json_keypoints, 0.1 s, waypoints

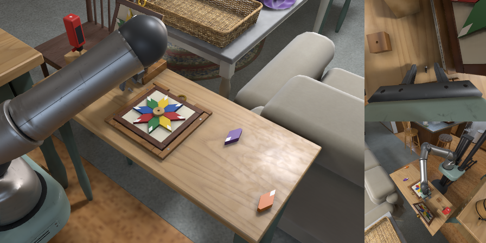R 568 165 32, 3 34 -94, 100 -9 0, 46. Base. Camera -35 -566 809, 54 44 -72, 63 -78 0
{"arm": {"points": [564.7, 124.2, 144.8, 535.6, 168.4, 32.2, 601.3, 162.3, 32.1]}, "base": [0.0, 0.0, 0.000]}

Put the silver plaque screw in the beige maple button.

{"arm": {"points": [564.2, 124.0, 142.7, 546.5, 167.5, 30.1, 590.3, 163.2, 30.2]}, "base": [0.5, 0.0, 0.000]}
